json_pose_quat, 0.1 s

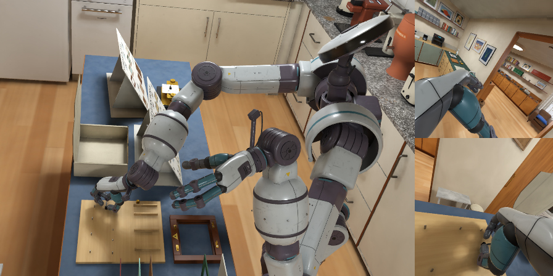R 769 182 17, 7 -3 -100, 94 -34 8, 6, tips 24 40 134, 27 77 135, 9 54 93. L 470 636 609, 90 3 -44, -2 -99 -11, 119, tips 21 14 152, 30 -130 154, 6 -130 154. Base. Camera 417 1549 1396, 1 -81 -58, -98 -12 15
{"right": {"position": [0.769, 0.182, 0.017], "rotation": [0.032, 0.818, 0.574, 0.023], "gripper": 0.006, "thumb": [0.024, 0.040, 0.134], "index": [0.027, 0.077, 0.135], "middle": [0.009, 0.054, 0.093]}, "left": {"position": [0.470, 0.636, 0.609], "rotation": [0.043, -0.847, 0.038, -0.528], "gripper": 0.119, "thumb": [0.021, 0.014, 0.152], "index": [0.030, -0.130, 0.154], "middle": [0.006, -0.130, 0.154]}, "base": [0.000, 0.000, 0.000]}

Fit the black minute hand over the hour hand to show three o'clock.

{"right": {"position": [0.769, 0.181, 0.014], "rotation": [0.032, 0.817, 0.575, 0.026], "thumb": [0.024, 0.039, 0.134], "index": [0.026, 0.077, 0.135], "middle": [0.009, 0.055, 0.092]}}
